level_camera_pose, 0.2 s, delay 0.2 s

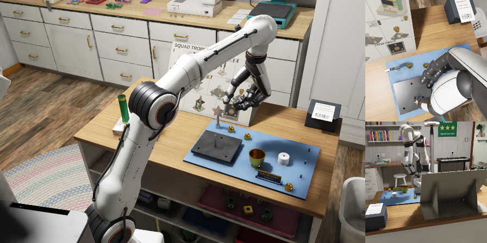R 150 659 998, -61 79 -4, 75 60 27, 30, tips 21 41 177, 33 92 178, 9 92 178, -14 57 94, -30 55 84. Base. Camera 1650, -3 59 80, 100 5 0
R537665499439579496575560527030t500500500i500500500m500500500r500500500l500500500 B500500500

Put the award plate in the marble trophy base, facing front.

R542666493437578507578563498030m500499500
